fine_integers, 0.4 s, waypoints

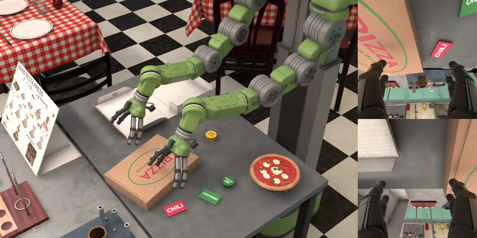R 773 -152 90, 54 -5 -84, 3 100 -4, 126, tips 18 -74 147, 18 74 146, -18 73 147, -18 -74 147. L 776 150 100, 54 5 -84, -2 100 4, 126, tips 19 74 147, 18 -73 147, -18 -74 147, -18 74 147. Base. Camera 1346 1082 1241, -44 -64 -63, -81 58 -3
77328,-15182,9010,275,25661,-641,12610,1791,-7424,14689,1842,7446,14643,-1842,7343,14653,-1842,-7397,14660,77613,15035,9961,-151,25657,594,12610,1872,7410,14663,1842,-7350,14673,-1842,-7398,14653,-1842,7357,14665,0,0,0

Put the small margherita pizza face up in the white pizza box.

76290,-14186,9102,-250,25854,-757,12582,1891,-7024,14689,1842,7046,14643,-1842,6943,14653,-1842,-6997,14660,76617,15886,9963,382,25846,723,12573,1872,7010,14663,1842,-6950,14673,-1842,-6998,14653,-1842,6957,14665,8,26,0
